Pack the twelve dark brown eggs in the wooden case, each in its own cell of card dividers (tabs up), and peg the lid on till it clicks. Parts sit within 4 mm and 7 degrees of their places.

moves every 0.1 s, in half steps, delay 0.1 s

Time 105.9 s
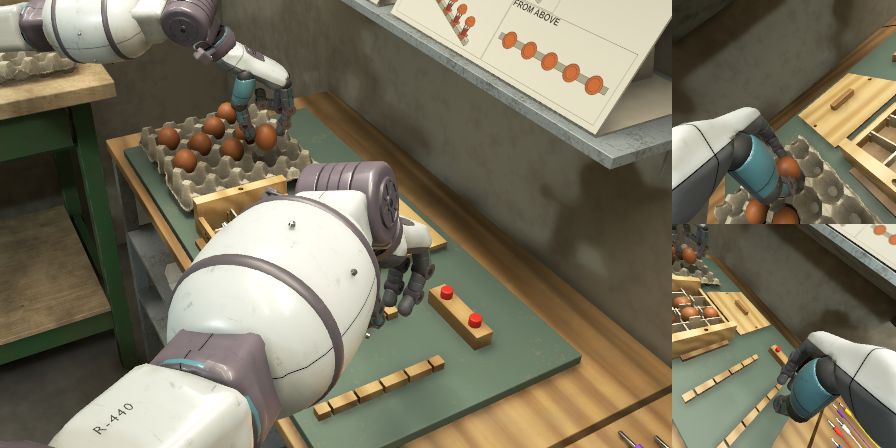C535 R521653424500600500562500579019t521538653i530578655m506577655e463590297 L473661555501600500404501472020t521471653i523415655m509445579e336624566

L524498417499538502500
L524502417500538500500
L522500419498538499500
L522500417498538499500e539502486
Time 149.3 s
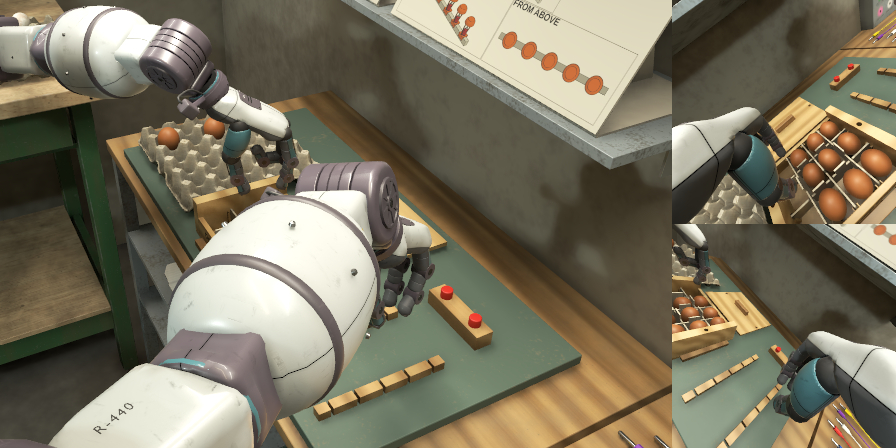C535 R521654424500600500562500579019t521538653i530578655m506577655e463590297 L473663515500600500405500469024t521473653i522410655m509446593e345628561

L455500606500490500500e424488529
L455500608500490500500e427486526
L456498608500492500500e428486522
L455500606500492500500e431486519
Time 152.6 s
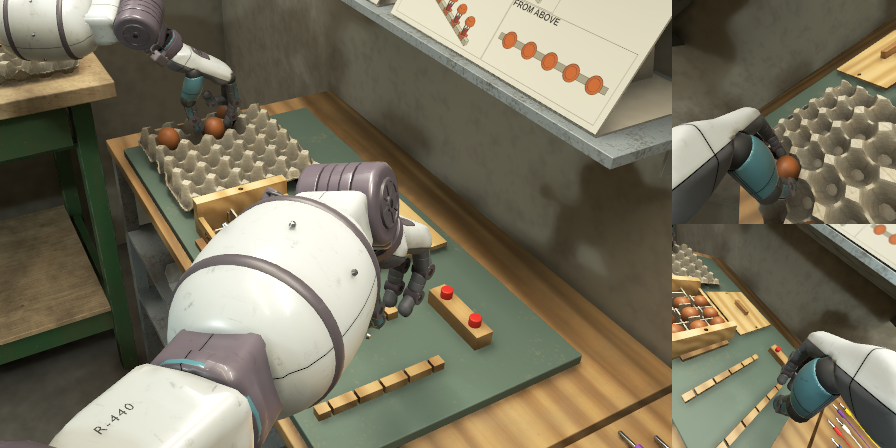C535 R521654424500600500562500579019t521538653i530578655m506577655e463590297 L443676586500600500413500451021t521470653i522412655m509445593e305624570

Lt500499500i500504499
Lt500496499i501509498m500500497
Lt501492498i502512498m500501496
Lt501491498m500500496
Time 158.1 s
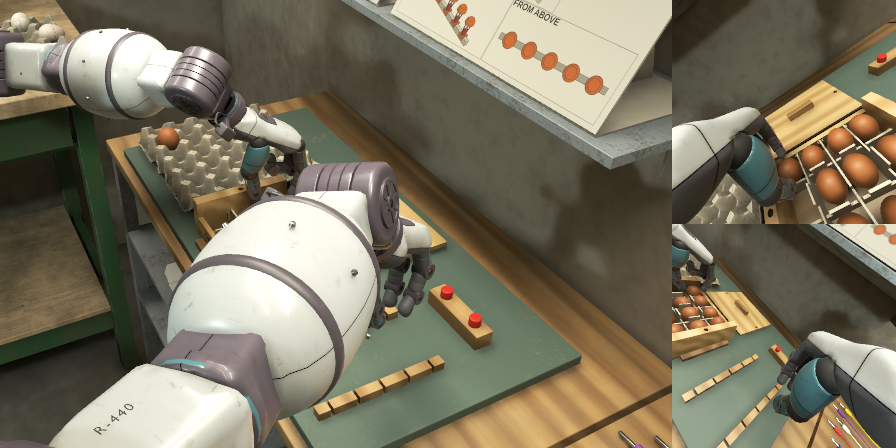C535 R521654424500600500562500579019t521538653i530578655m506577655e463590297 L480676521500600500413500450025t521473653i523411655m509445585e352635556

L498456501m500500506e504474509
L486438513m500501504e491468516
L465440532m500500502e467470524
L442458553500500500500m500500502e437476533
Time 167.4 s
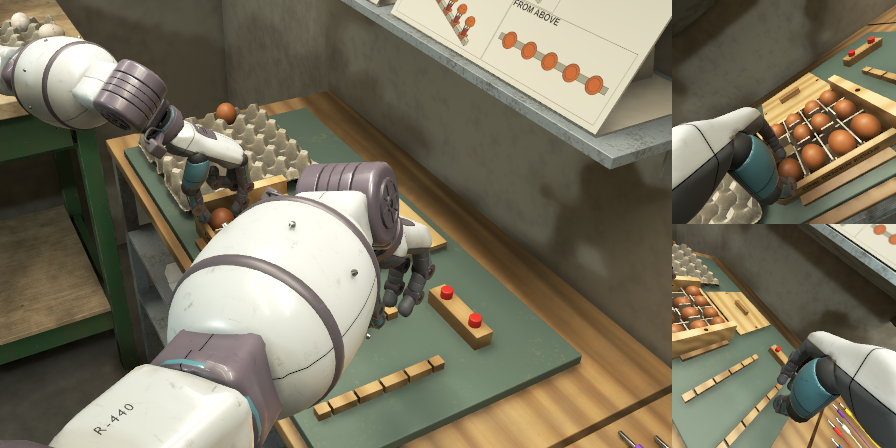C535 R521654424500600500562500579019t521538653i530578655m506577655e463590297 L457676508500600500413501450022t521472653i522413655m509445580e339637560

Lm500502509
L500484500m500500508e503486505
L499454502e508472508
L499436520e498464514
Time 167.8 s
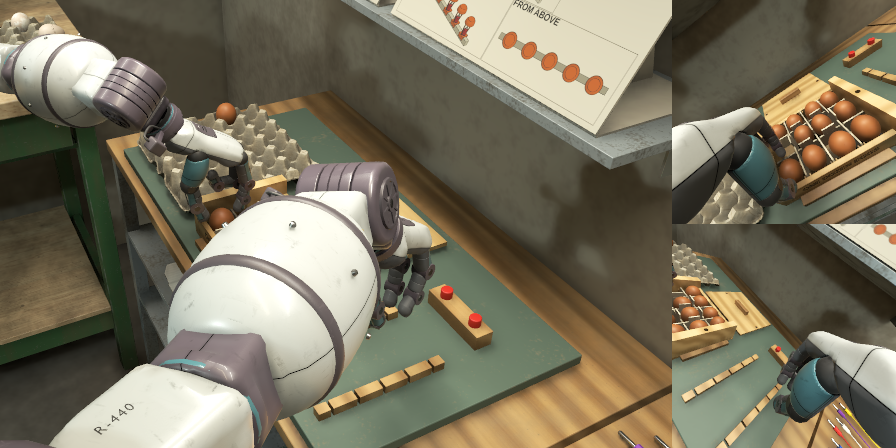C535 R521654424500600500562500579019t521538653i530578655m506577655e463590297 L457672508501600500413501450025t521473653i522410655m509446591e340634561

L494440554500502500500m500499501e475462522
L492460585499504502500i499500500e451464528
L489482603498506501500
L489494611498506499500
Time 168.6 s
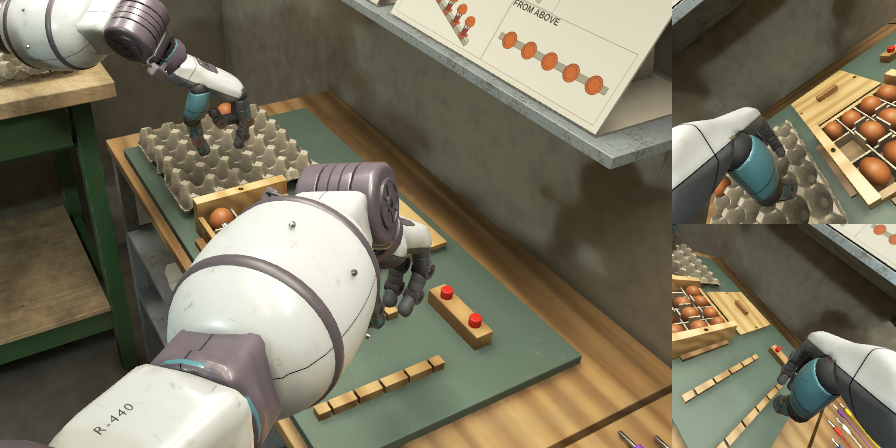C535 R521654424500600500562500579019t521538653i530578655m506577655e463590297 L453663547500600500410500456025t521473653i522410655m509446593e320624569

L489500611501504498500e461484508
L489500611501506498500e465486507
L489500611e472488505
L489500611500504500500e478488504
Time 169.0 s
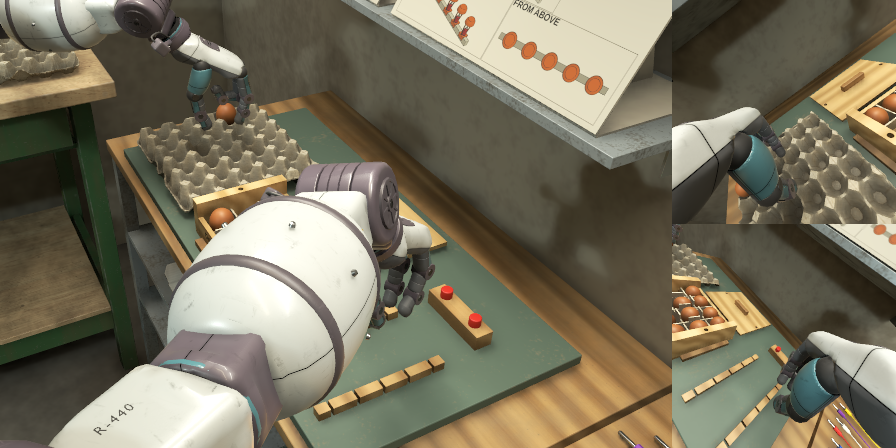C535 R521654424500600500562500579019t521538653i530578655m506577655e463590297 L451663570500600499409500459025t521473653i522410655m509446593e313621570

L489500611502504501500
L489500609502504499500
L490500605501504498500
L491510589500504500500
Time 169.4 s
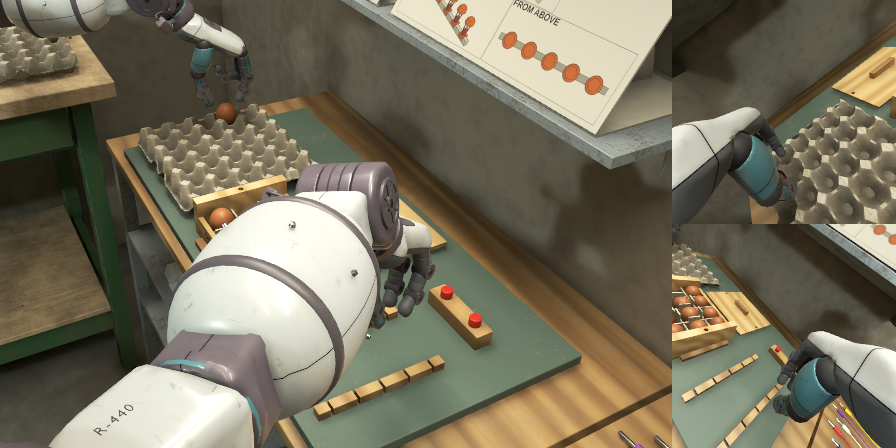C535 R521654424500600500562500579019t521538653i530578655m506577655e463590297 L448663593500600499407500462025t521473653i522410655m509446593e311619571

L494522561
L498526532502502499500
L499518512
L499508502
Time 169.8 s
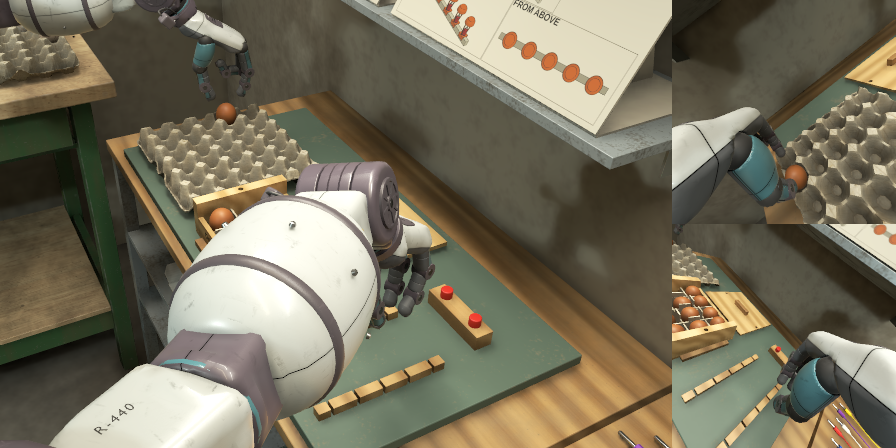C535 R521654424500600500562500579019t521538653i530578655m506577655e463590297 L447667602500600500407500464025t521473653i522410655m509446593e311621571

L501504498
hold
hold
L500502500
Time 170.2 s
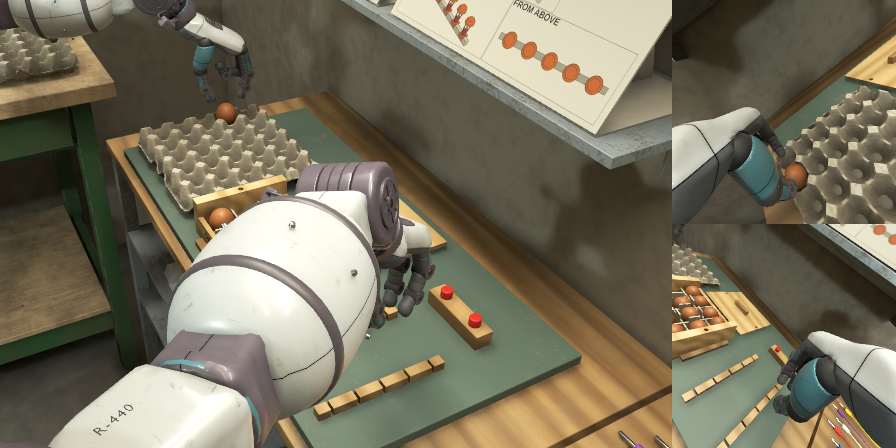C535 R521654424500600500562500579019t521538653i530578655m506577655e463590297 L448668602500600500407500464025t521473653i522410655m509446593e311621571

hold
hold
hold
L496516499t500502500i500498500e498498501
L494534498
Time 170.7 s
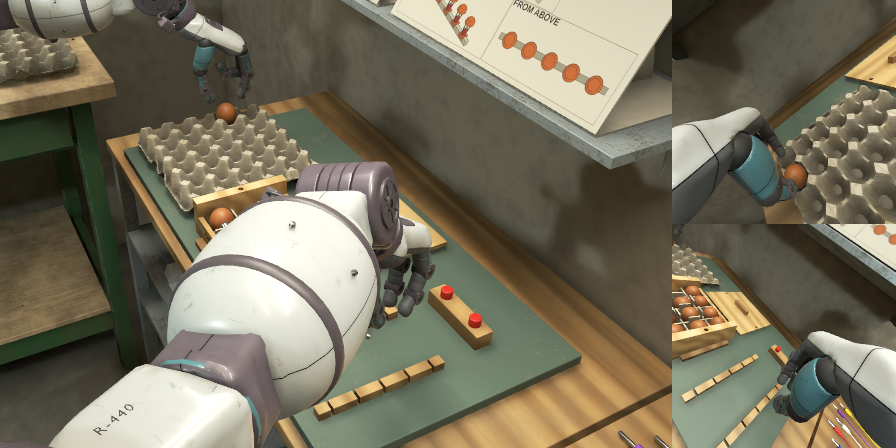C535 R521654424500600500562500579019t521538653i530578655m506577655e463590297 L448668602500600500407500464025t521473653i522410655m509446593e311621571

L494542500499498502500
L498536501
L500520500500500500500
hold
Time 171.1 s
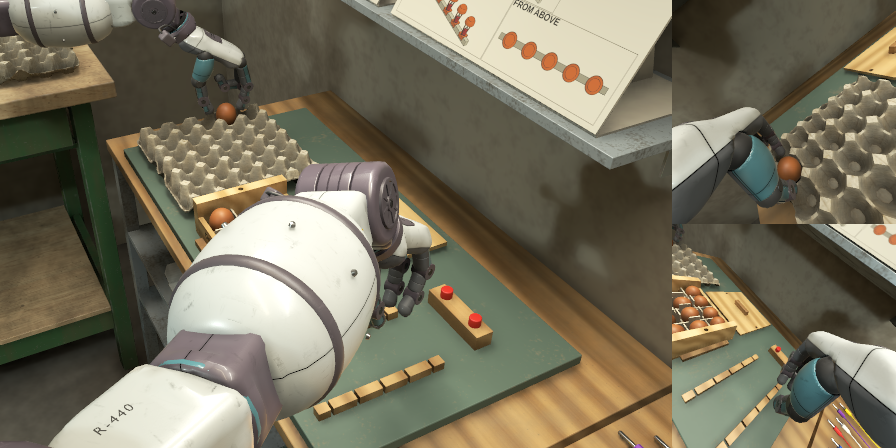C535 R521654424500600500562500579019t521538653i530578655m506577655e463590297 L446676602500600500407499463028t521475653i522408655m509446593e311623570

hold
hold
Lt500499500i500502500
Lt500495500i500505500
hold
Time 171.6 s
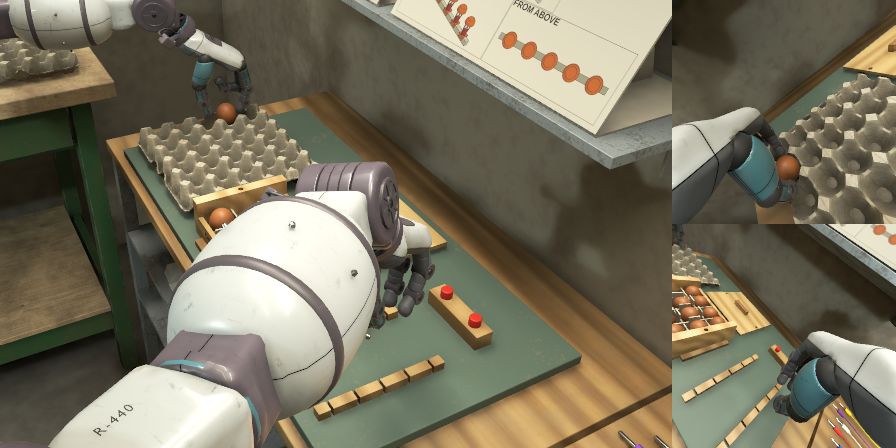C535 R521654424500600500562500579019t521538653i530578655m506577655e463590297 L446676602500600500407500463027t521475653i522409655m509446593e310623570

Li501505500
Lt500497500i500499500
Lt500497500i500499500
Lt500499500i500504499m500500499
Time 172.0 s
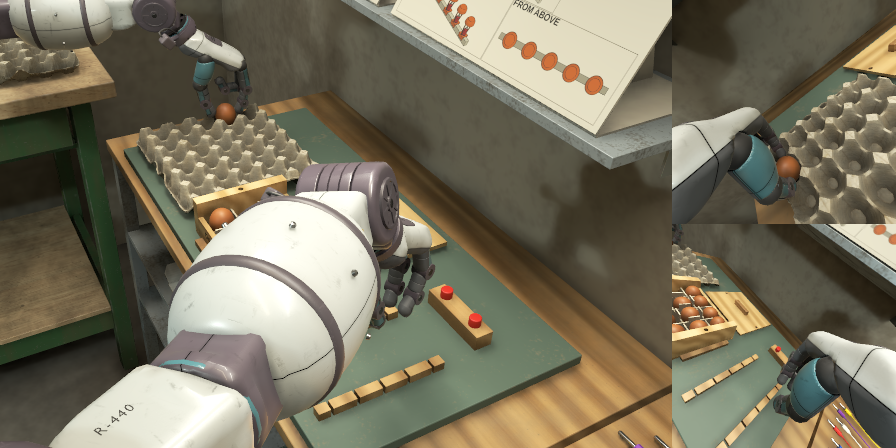C535 R521654424500600500562500579019t521538653i530578655m506577655e463590297 L446676602500600500407500463021t521470653i522412655m509446593e310623570

Lt500496499i501509499m500500497
Lt501492498i502512498m500501496
Lt501490498m500500496
Lt501489498i501510498m500500496
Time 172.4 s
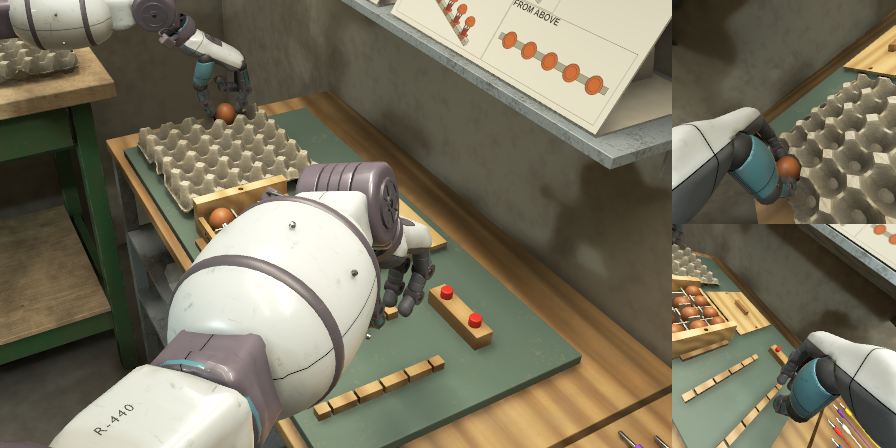C535 R521654424500600500562500579019t521538653i530578655m506577655e463590297 L447676602500600500407500463019t521470653i523415655m509446590e310623570

Lm500500496
Lm500500496
Lm500500496
hold
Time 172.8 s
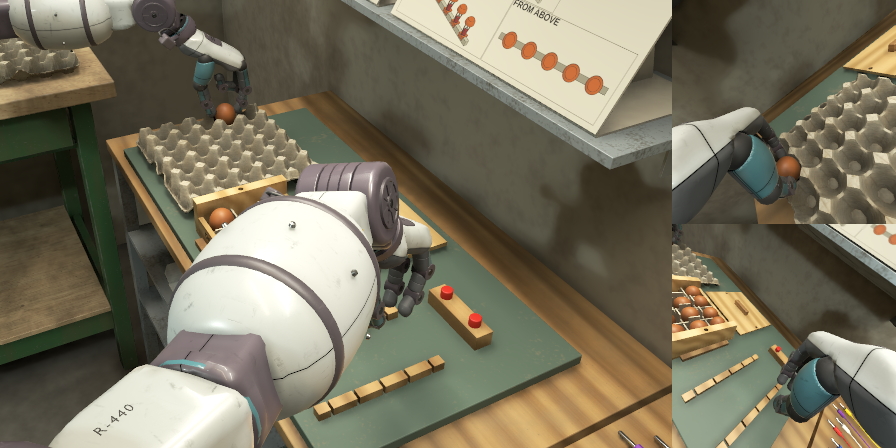C535 R521654424500600500562500579019t521538653i530578655m506577655e463590297 L446676602500600500407500463019t521469653i522415655m509446584e310623570

L500496500m500500496
L500470500
L501440496
L507424475500502500500m500499498
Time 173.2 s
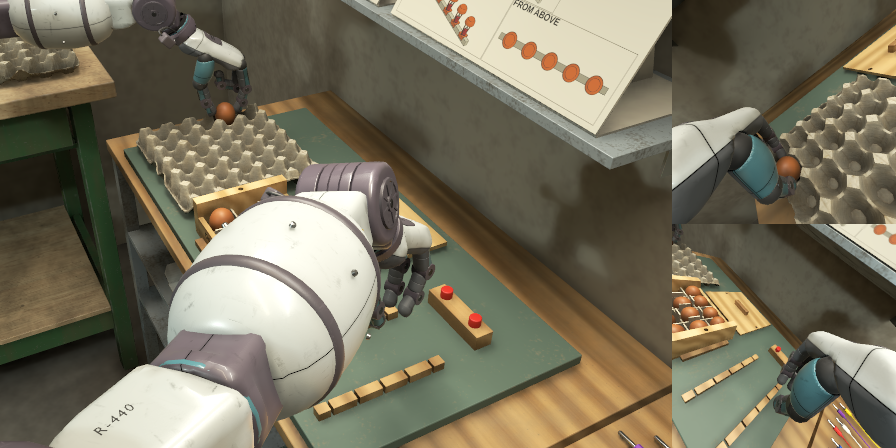C535 R521654424500600500562500579019t521538653i530578655m506577655e463590297 L447672602500600500407500463019t521469653i522415655m509446580e310621571

L512428447e507474506
L519456420500504500500e510484503
L524482403500506500500e513498499
L527502393e519508497
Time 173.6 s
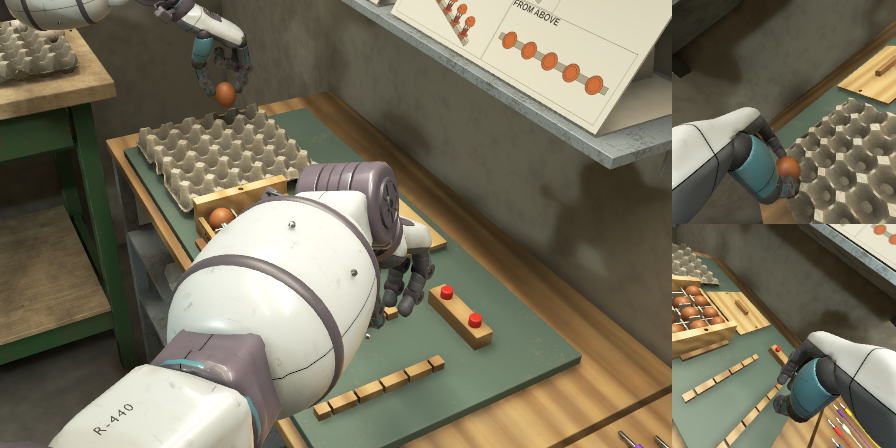C535 R521653424500600500562500579019t521538653i530578655m506577655e463590297 L450660590500600500406500465019t521469653i522415655m509445579e312618571

L527502393500506500500e524510496
L527498393498506499500e528510495
L527500393498506501500e533510494
L527500393499506502500e539510494
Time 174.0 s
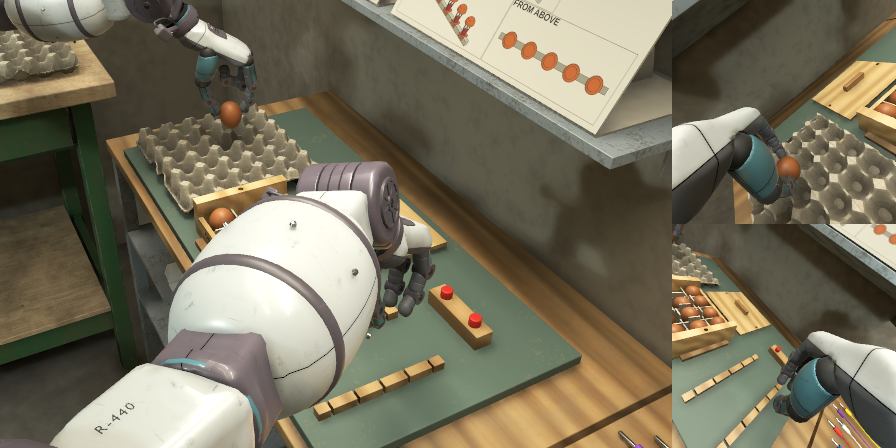C535 R521654424500600500562500579019t521538653i530578655m506577655e463590297 L455660567500600500405500469019t521469653i522415655m509445579e318620570

L527500393500506500500e541512492
L527500393500506500500e546512490
L527498393498506499500e549512488
L527498393498506499500e554512485
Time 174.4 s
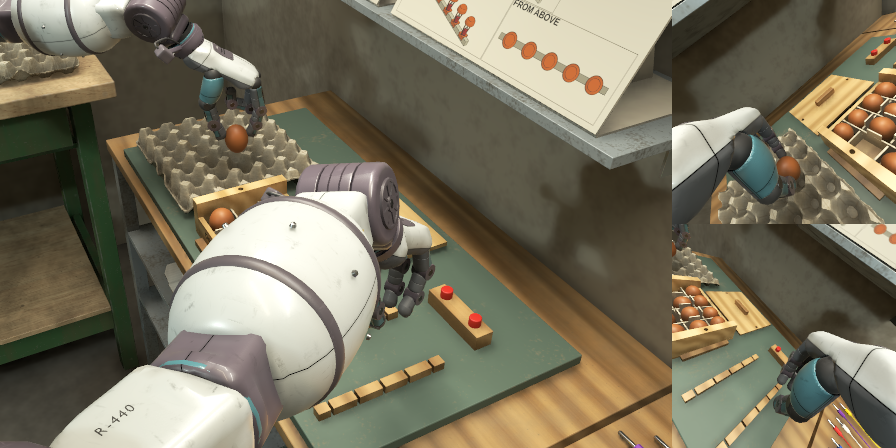C535 R521653424500600500562500579019t521538653i530578655m506577655e463590297 L461660544500600500404500473019t521469653i522415655m509445579e327623568

L525502393e556514484
L525500397500504500500e559512481
L523504405500506500500e555514480
L517516428e542516482
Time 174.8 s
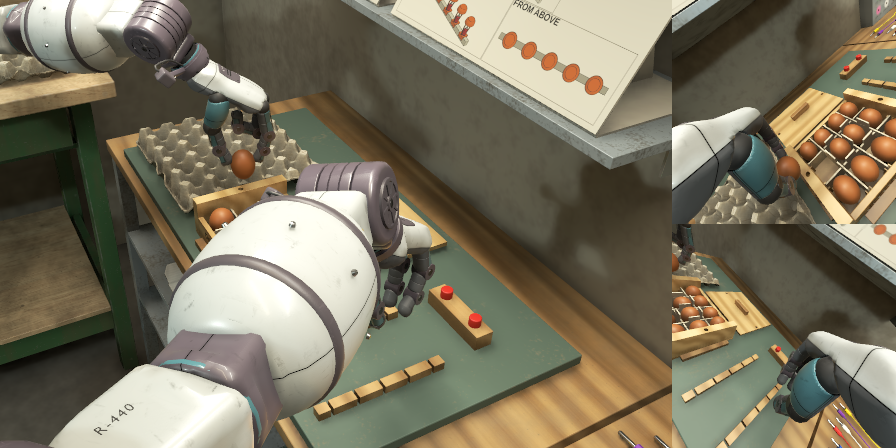C535 R521654424500600500562500579019t521538653i530578655m506577655e463590297 L467661522500600500403500476019t521469653i522415655m509445579e339626564

L509528457
L505524483
L501514496
hold
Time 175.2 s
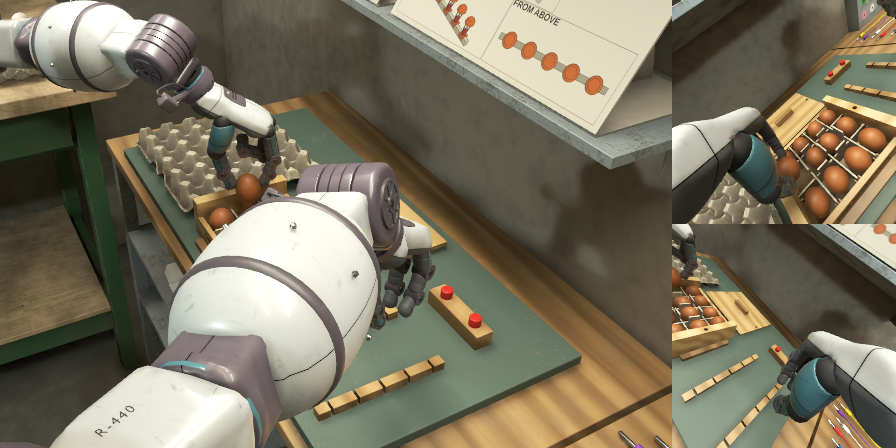C535 R521654424500600500562500579019t521538653i530578655m506577655e463590297 L469665514500600500403500477019t521469653i522415655m509445579e342629562

L500504500
hold
hold
hold
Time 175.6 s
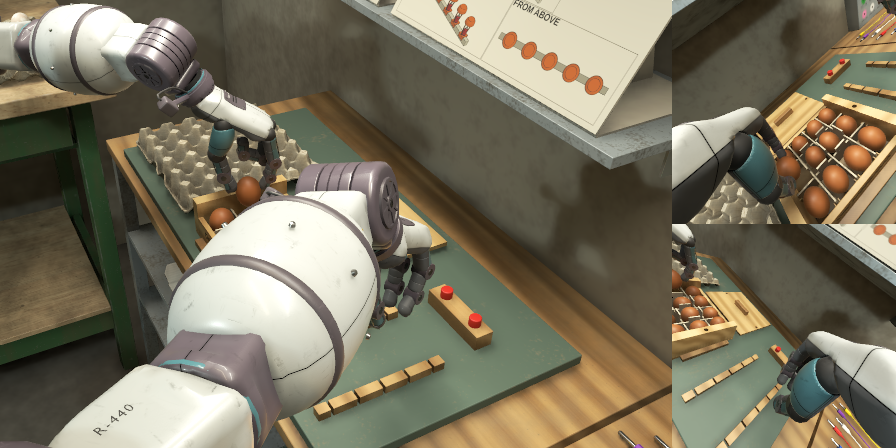C535 R521654424500600500562500579019t521538653i530578655m506577655e463590297 L469666514500600500403500478019t521469653i522415655m509445579e342629562

L500510500
L500520500502502501500
L500528500
L501526502
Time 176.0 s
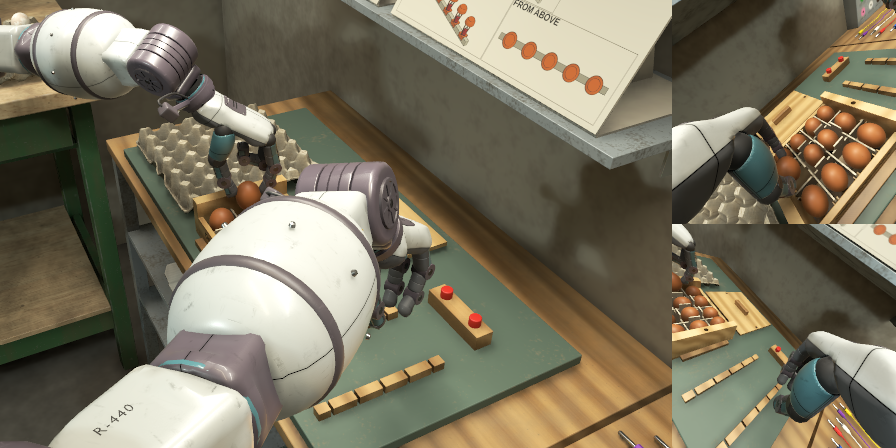C535 R521654424500600500562500579019t521538653i530578655m506577655e463590297 L469669514500600500402500479019t521469653i522415655m509445579e342630562

L499526502
L500524500
hold
L500504500
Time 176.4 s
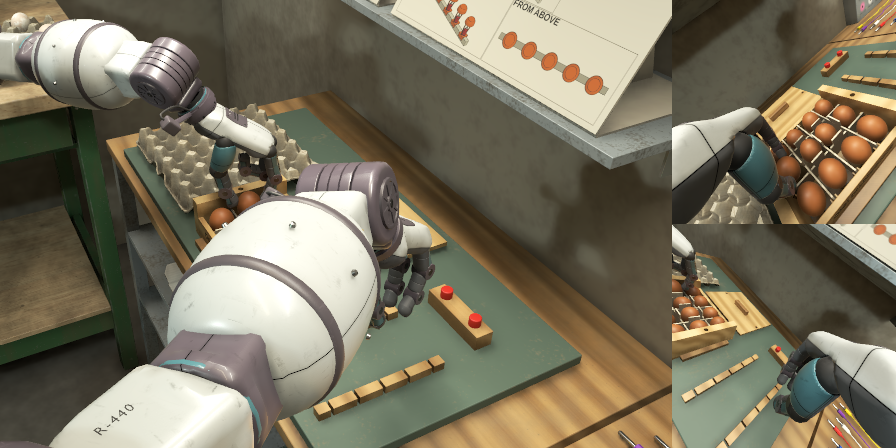C535 R521654424500600500562500579019t521538653i530578655m506577655e463590297 L469674514500600500402500478019t521469653i522415655m509445579e341633561

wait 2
Rt500499500i500501500m500501500 Lt501492499i501507499
Rt500495500i500504500m500505500 Lt500497500i500502500
Rt500494500i500506500m500506500 Lt500501500i500500499
Ri500504500 Li500500499
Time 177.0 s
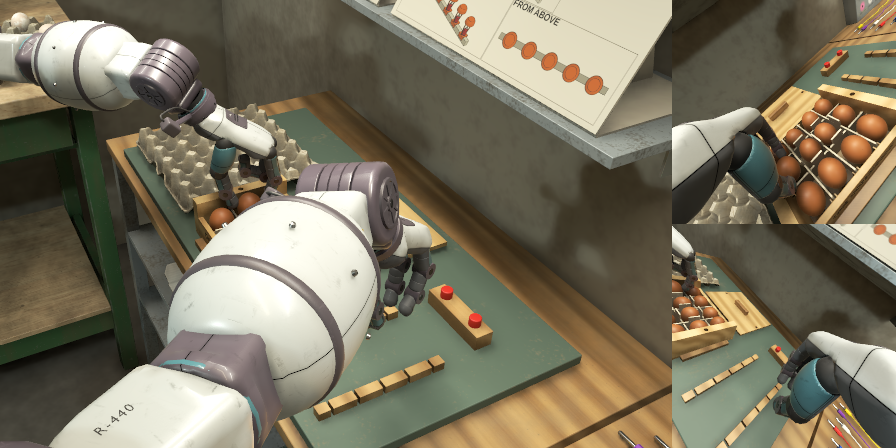C535 R521654424500600500562500579027t521534653i530582655m506582655e463590297 L469674514500600500402500478021t521470653i522413655m509445579e341633561

Lt500501500i500499500
Lt500503500i499497501m500501504
R501500504500502500500 L500496500m500502508
R500502529500504500500 L497468503m500501510
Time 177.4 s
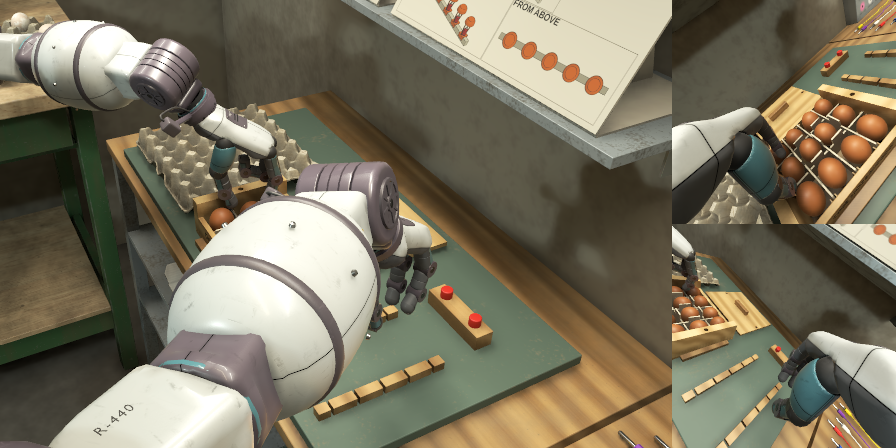C535 R521654424500600500562500578031t521532653i530583655m506584655e463590297 L469674514500600500402500478023t521472653i522411655m509446583e341633561

R499506560500508500500 L493440512498500499500m499500508e494466513
R498508586500510500500 L478438544494502498500m499499506e463462523
R497510603500510500500 L460454578493504496500m500500503e428468530
R495510611501512498500 L449470598491504495500m500499502e407478531
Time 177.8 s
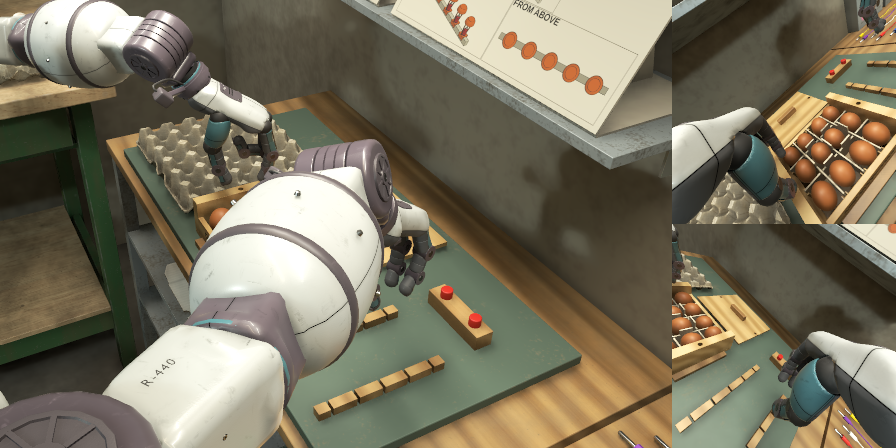C535 R521655440499600500567500574031t521532653i530583655m506584655e471589310 L464662522501600498402501480024t521473653i522411655m508446592e334626566

R496508609499512498500 L445478605489504495500e402480526
R496508607501512498500 L445482605489504495500e404482520
R498510607501512498500 L447482604489504495500e407480514
R496512607500512500500 L448486602489504495500e414482510
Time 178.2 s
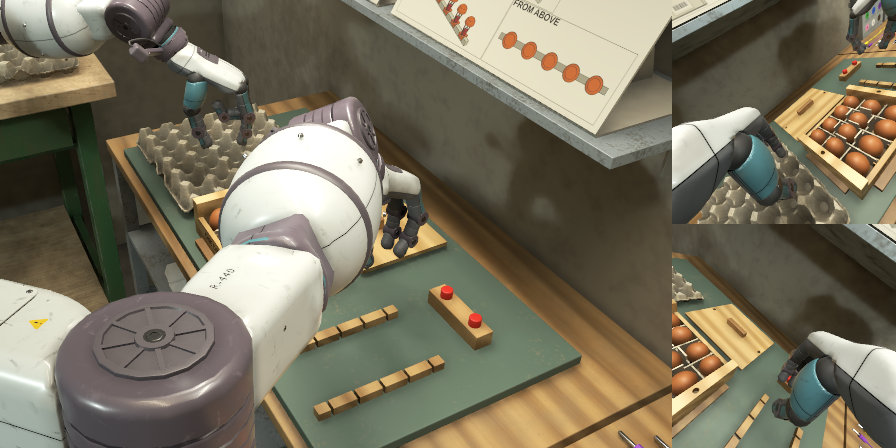C535 R520657463500600500573500568031t521532653i530583655m506584655e480589332 L453658544505599491402503483024t521473653i522411655m508446592e314622570

R498510607500512500500 L447484604489504495500e421480508
R498512607501512498500 L445488603489504495500e429484504
R496508607501512498500 L451484599489504493500e437482502
R496508607501512498500 L460488580493504496500e456488501
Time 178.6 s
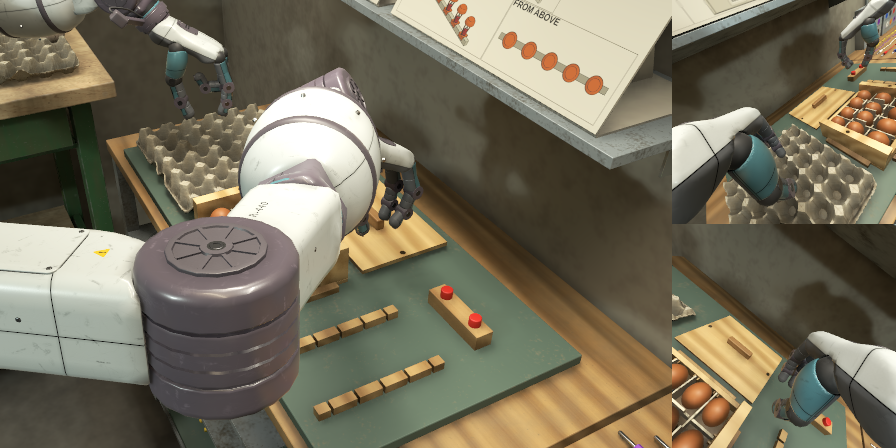C535 R520659486499600500579501561031t521532653i530583655m506584655e485590355 L442655565509598483401506485024t521473653i522411655m508445592e298618571

R496512607501512498500 L470492556494502498500
R498510607501512498500e499504612 L484496529
R499510605501512498500e494502616
R498518599501512498500e488510607
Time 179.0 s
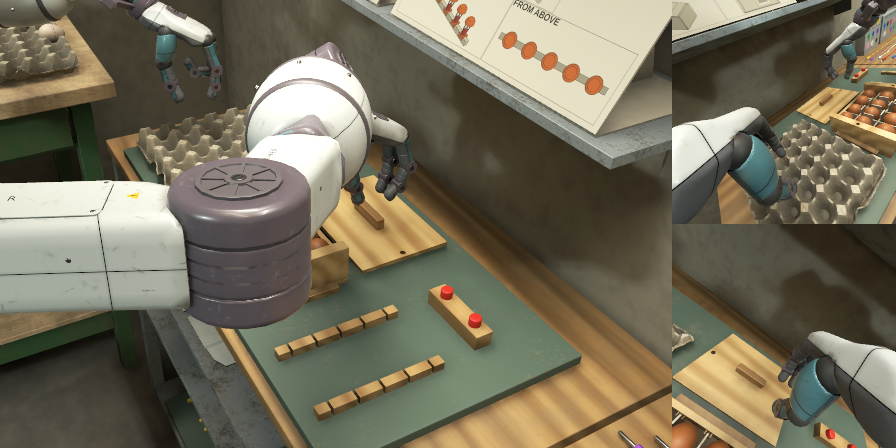C535 R519662508499600499584501554031t521532653i530583655m506584655e485591379 L438654573509598480401507486024t521473653i522411655m508445592e295617571

R498532586501510498500e485520593 L500500500
R500540556e488522559
R500544525501502498500e494524531
R503534503e498518508
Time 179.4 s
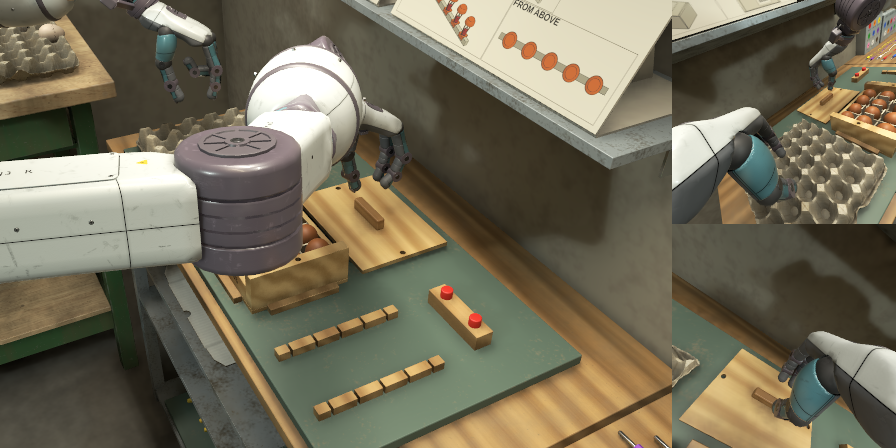C535 R518670521499600499587501550031t521532653i530583655m506584655e482595394 L438654573509598480401507486024t521473653i522411655m508445592e295617571

R503516497
R501506498
R498504499
hold
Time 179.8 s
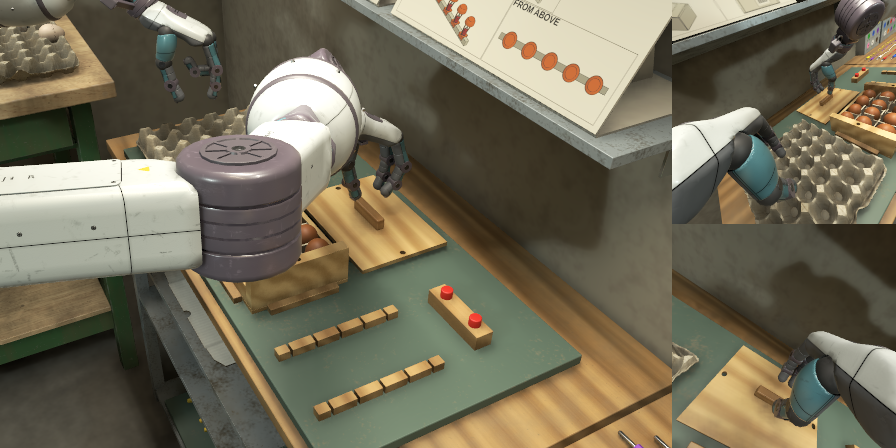C535 R519672521500600500587500550031t521532653i530583655m506584655e482597394 L438653573509598480401507486024t521473653i522411655m508445592e295617571

hold
hold
hold
hold
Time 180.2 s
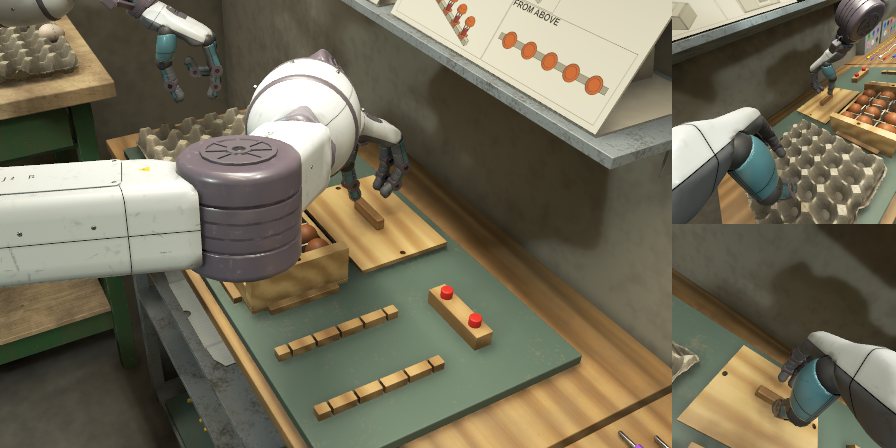C535 R519672521500600500587500550031t521532653i530583655m506584655e482597394 L438654573509598480401507486024t521473653i522411655m508445592e295617571

R502516499t500505500i500495500m500496500
R503530497502500501500t500507500i500494500m500495500
R503538497i500493500m500495500
R504534499t500505500i500493500m500495500
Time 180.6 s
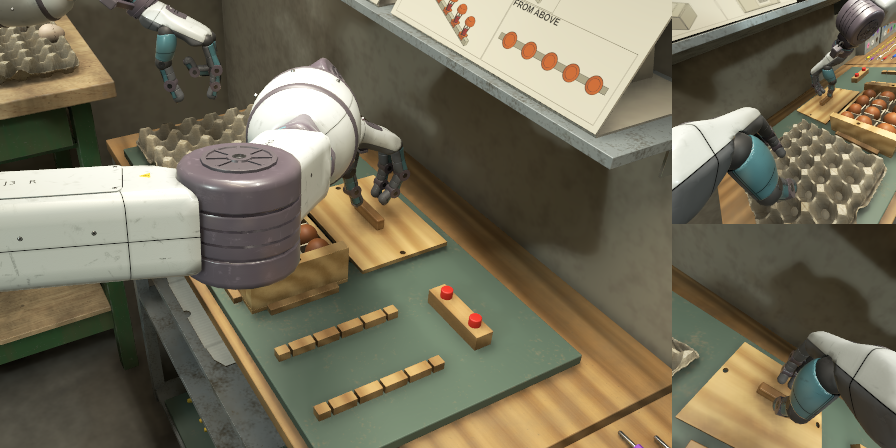C535 R519677520500600500587500550020t521538653i530577655m506579655e482600393 L438654573509598480401507486024t521473653i522411655m508445592e295617571

R500532500t500505500i500493500m500495500e498512506
R498528499t500505500i500493500m500495500
R500516500t500500499i500498499m500494500
R500508500t500502499i500496498m500499499
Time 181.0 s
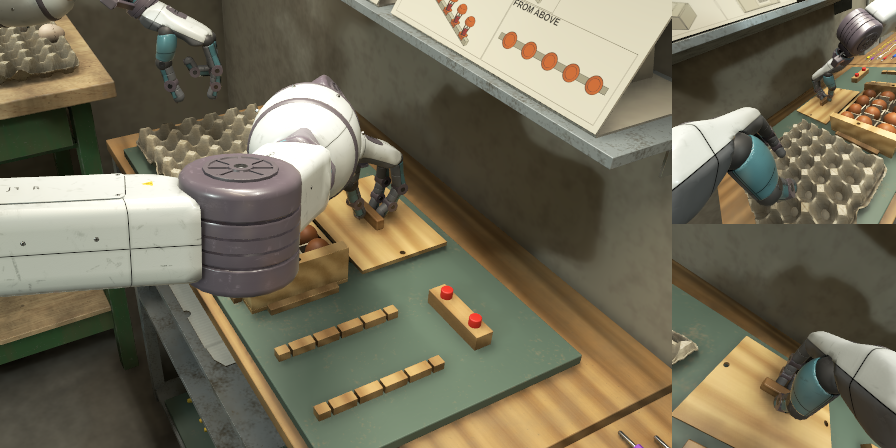C535 R519683520500600500587500550013t521540654i530573656m506573655e482602394 L438654573509598480401507486024t521473653i522411655m508445592e295617571

Rt501508498i500493498m500499499
Rt501513497i500491498m500499499
Rt501516496i499490497m500497499
hold
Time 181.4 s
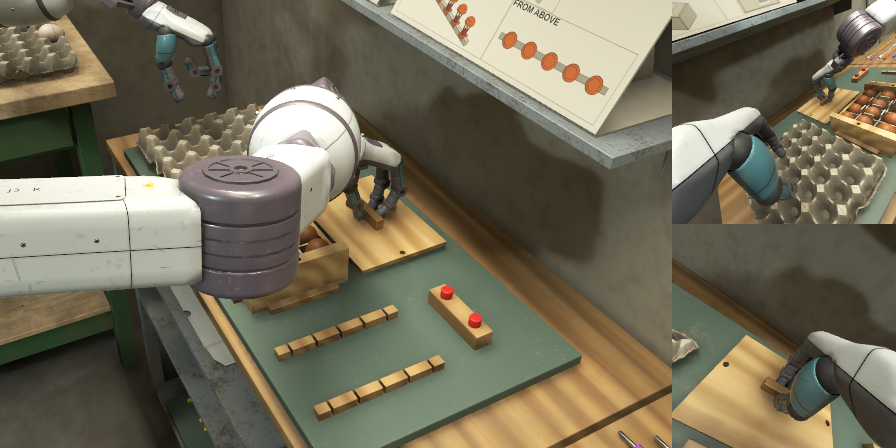C535 R519683520500600501587500550012t521541653i530572655m506573655e482602394 L438654573509598480401507486024t521473653i522411655m508445592e295617571

hold
R500474500t502512497
R500444500t502511497i500491497
R498414499t502510498i500492498m500497499e505454491
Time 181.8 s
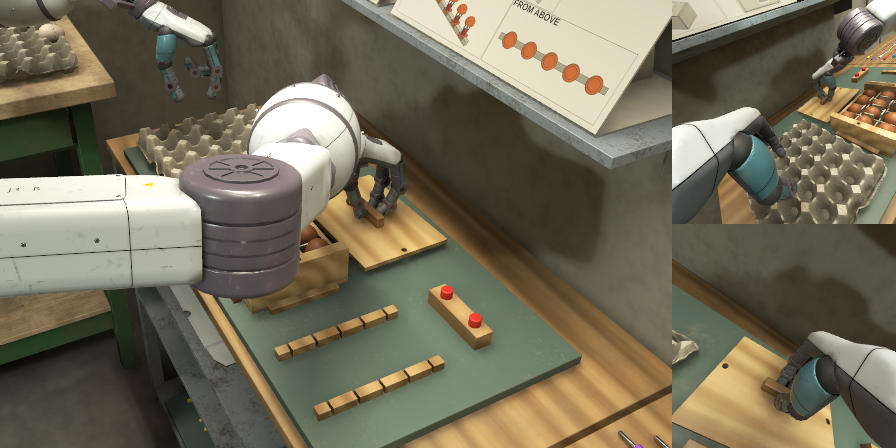C535 R519678520500600501587500550012t521541654i529572655m506574655e482600393 L438654573509598480401507486024t521473653i522411655m508445592e295617571

R487408494e505448489
R462426479t502509498i500493498m500498499e507458475
R433460465e508474456
R417486455e508486455
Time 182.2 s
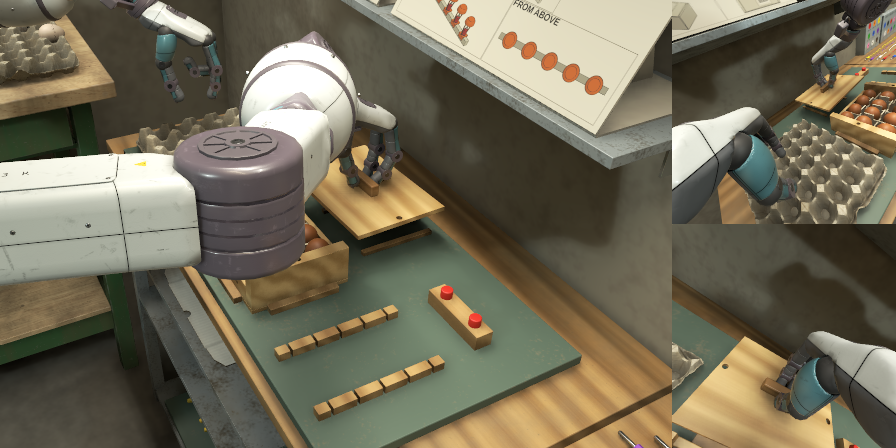C535 R512663516500600501587499550012t521541654i530572656m506574655e484592387 L438654573509598480401507486024t521473653i522411655m508445592e295617571

R413496452e507492458
R413502452e505496458
R418502457t502508498e503496466
R432502467e502498478
